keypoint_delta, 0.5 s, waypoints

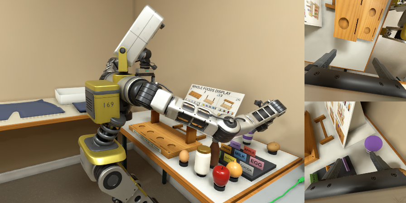R 487 359 899, -19 75 63, 96 0 29, 86. L -45 201 1222, -1 100 0, -85 0 -53, 110. Base. Camera 462, 1 24 97, 100 -3 0

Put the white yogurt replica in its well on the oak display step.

R529486562536526497544526446 B500500500
